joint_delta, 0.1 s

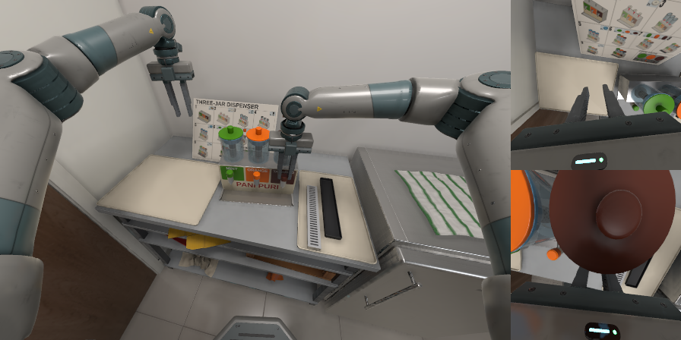R joints 105 26 -103 102 -79 81 -102, 589 -86 152, 0 0 -100, -6 -100 0, 25. L joints 108 28 -94 54 -80 103 -148, 759 298 305, 0 0 -100, 11 -99 0, 34. Torso joints 630. Base. Head 2 42. Camera 141 3 582, 74 3 -67, 4 -100 0

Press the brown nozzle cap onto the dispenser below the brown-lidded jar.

R501500501500502501500514 L500501500501500499501500 B500500500
